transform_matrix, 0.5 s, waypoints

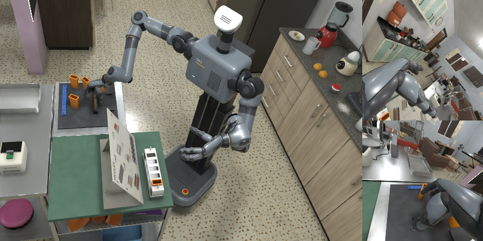R 498 -456 1031, 25 9 -96, 32 -95 -1, 54, tips 17 -1 124, 28 94 125, 6 44 75, -13 40 66. L 556 217 1363, 34 -93 -16, -92 -36 14, 96, tips 17 13 122, 29 -106 123, 6 -107 125, -18 -107 121. Base. Camera 1258 572 2351, -58 -33 -75, -65 74 17
right matrix: 0.916 0.315 0.248 0.498 0.302 -0.949 0.092 -0.456 0.265 -0.010 -0.964 1.031; gripper: 0.054; thumb: 0.017 -0.001 0.124; index: 0.028 0.094 0.125; middle: 0.006 0.044 0.075; ring: -0.013 0.040 0.066
left matrix: 0.186 -0.921 0.341 0.556 -0.098 -0.363 -0.927 0.217 0.978 0.139 -0.157 1.363; gripper: 0.096; thumb: 0.017 0.013 0.122; index: 0.029 -0.106 0.123; middle: 0.006 -0.107 0.125; ring: -0.018 -0.107 0.121
base: 0.000 0.000 0.000

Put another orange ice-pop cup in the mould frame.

right matrix: 0.939 0.227 0.259 0.533 0.217 -0.974 0.068 -0.576 0.268 -0.008 -0.964 1.027; gripper: 0.055; index: 0.027 0.095 0.125
left matrix: 0.186 -0.921 0.341 0.555 -0.098 -0.363 -0.927 0.217 0.978 0.139 -0.157 1.363
